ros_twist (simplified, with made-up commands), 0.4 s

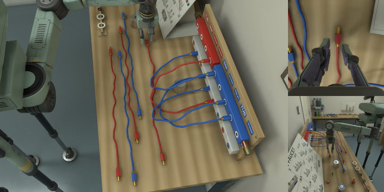R 660 296 57, 0 8 -100, 100 -1 0, 26. Base. Camera 516 -519 935, 8 51 -86, 99 -16 0

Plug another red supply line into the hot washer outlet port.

twist: {linear: {x: 0.002, y: 0.000, z: -0.028}, angular: {x: 0.00, y: 0.00, z: 0.00}}
gripper: {position: 0.026}
cmd_vel: {linear: {x: 0.000, y: 0.000}, angular: {z: 0.000}}
